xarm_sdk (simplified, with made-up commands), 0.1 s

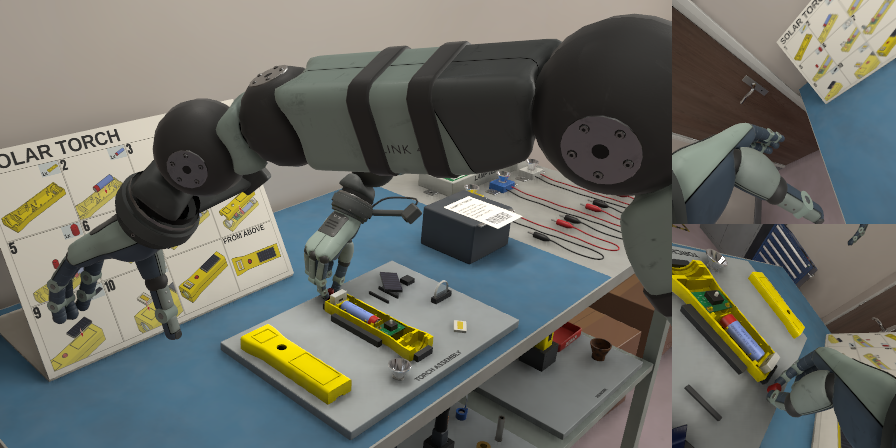R 619 -258 29, 0 0 -100, 39 92 0, 0, tips 13 31 104, 13 51 105, 5 37 59, -8 34 53. L 633 202 242, 0 0 -100, -100 0 0, 81, tips 13 10 103, 18 -89 104, 3 -89 105, -11 -90 102. Base. Camera 258 658 602, 33 -84 -43, -93 -38 3
right.set_servo_cartesian([618.9, -257.8, 29.4, 179.8, -0.2, 157.3])
right.set_gripper_position(4)
right.move_thumb(12.8, 30.9, 104.3)
right.move_index(13.4, 50.9, 105.1)
right.move_middle(5.3, 36.9, 59.2)
right.move_ring(-8.2, 34.0, 52.9)
left.set_servo_cartesian([632.7, 202.2, 242.3, 179.9, 0.1, -90.0])
left.set_gripper_position(850)
left.move_thumb(12.6, 10.3, 103.3)
left.move_index(17.8, -89.0, 104.3)
left.move_middle(3.4, -89.5, 105.3)
left.move_ring(-10.6, -90.1, 102.1)
base.move(0.0, 0.0, 0.0)

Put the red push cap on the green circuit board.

right.set_servo_cartesian([619.1, -257.1, 38.2, 179.8, -0.2, 157.3])
right.set_gripper_position(0)
right.move_thumb(13.7, 39.8, 101.6)
right.move_index(14.9, 42.5, 102.3)
right.move_middle(5.3, 36.9, 56.9)
right.move_ring(-8.2, 34.0, 51.0)
left.set_servo_cartesian([632.8, 202.3, 242.2, 179.9, 0.1, -90.0])
base.move(0.1, 0.0, 0.0)
